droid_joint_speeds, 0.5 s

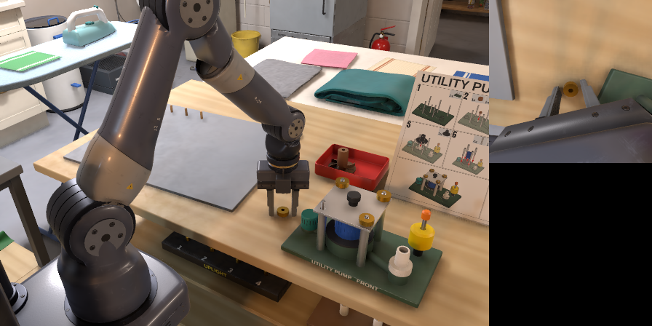R joints 20 39 99 0 43 -49, 445 -141 15, 0 0 -100, 49 -87 0, 40. Torso joints 487. Base. Camera -275 -528 651, 70 47 -53, 54 -84 -4

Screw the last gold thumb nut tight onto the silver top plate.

[0.00, 0.00, 0.00, 0.00, 0.00, 0.00, 1.00, 0.000, 0.000, 0.000, 0.000]
